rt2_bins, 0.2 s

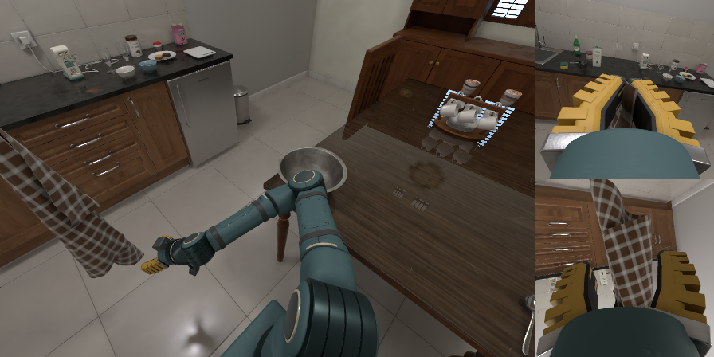R 538 -44 836, 72 45 -53, -53 85 0, 61. L 725 70 1375, 100 0 3, 0 -100 0, 0. Head -45 46. Camera 67 -57 1503, 49 -49 -72, -71 -71 0

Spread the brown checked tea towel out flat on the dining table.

0 128 128 128 128 128 128 81 128 128 128 128 128 128 254 128 128
